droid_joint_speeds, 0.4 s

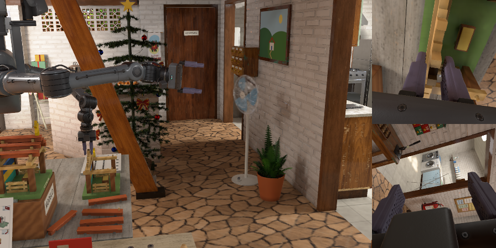R joints 97 63 -93 80 -14 -46 15, 754 -559 1498, 87 -49 -10, 3 -14 99, 94. L joints 76 37 -107 105 -68 -17 53, 400 175 1019, 0 0 -100, 97 -23 0, 25. Torso joints 651. Base. Camera 131 -1899 1692, 37 89 -25, 92 -39 -1

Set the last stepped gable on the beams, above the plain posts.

[0.00, 0.00, 0.00, 0.01, 0.00, 0.00, 0.00, 0.00, 0.16, 0.16, 0.10, 0.28, -0.20, 0.09, 0.12, 0.74, 0.000, 0.000, 0.000, 0.000]
